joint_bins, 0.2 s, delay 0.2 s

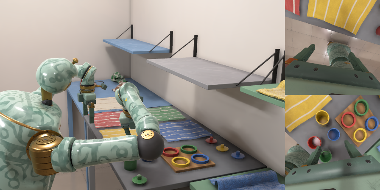R joints 120 29 -72 116 -136 121 -15, 545 -68 894, 32 13 -94, 82 -53 21, 76. L joints 148 57 -90 134 164 -119 120, 399 210 913, 0 0 -100, 0 -100 0, 110. Torso joints 88. Base. Camera 66 -1205 1408, 38 89 -26, 92 -39 1

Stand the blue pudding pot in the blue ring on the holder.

116 125 134 126 114 130 151 162 127 128 128 128 127 128 128 255 128 128 128 128
